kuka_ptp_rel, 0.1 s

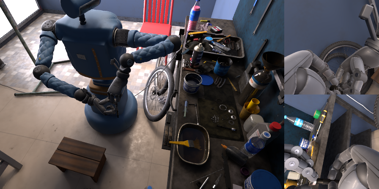R joints 83 -5 -92 72 -84 8 -92, 504 311 85, -42 90 4, 81 40 -44, 0, tips 17 36 108, 24 52 109, 6 45 63, -14 43 56. L joints 145 76 -121 127 83 -61 36, 503 305 138, 0 -1 -100, -95 31 0, 8, tips 18 -34 123, 25 -59 125, 6 -59 123, -13 -42 59. Torso joints 213. Camera 1057 563 876, -63 -13 -76, -20 98 0

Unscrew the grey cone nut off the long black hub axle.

L: PTP_REL {A1 -0.36, A2 -2.63, A3 0.48, A4 1.47, A5 -3.70, A6 -5.48, A7 12.75}
L: GRIP(0.0)
L: SET_thumb({thumb_x -0.8, thumb_y 2.2, thumb_z 0.7})
